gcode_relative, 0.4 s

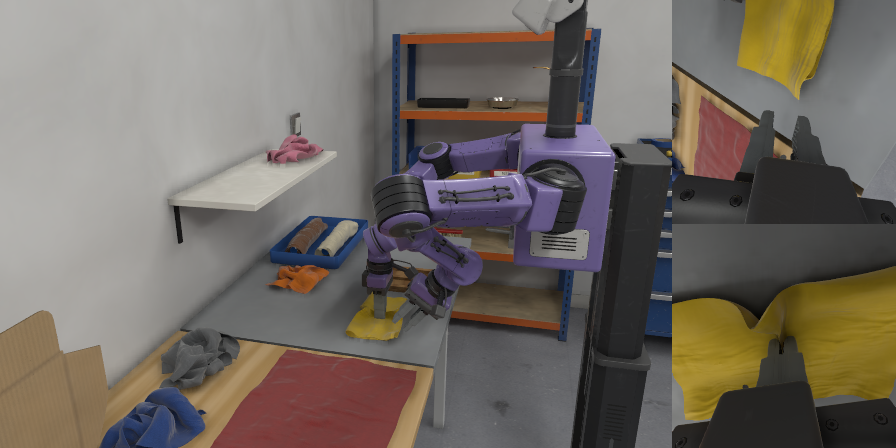R 452 -22 14, 0 0 -100, -1 -100 0, 2. L 365 118 75, 62 -9 -78, -79 -6 -61, 21. Base. Camera 148 1323 732, 28 -90 -32, -96 -29 -3

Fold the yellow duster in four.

T1 G91 G1 X0.0 Y0.0 Z10.0 A0.0 B0.0 C0.0 S3.1
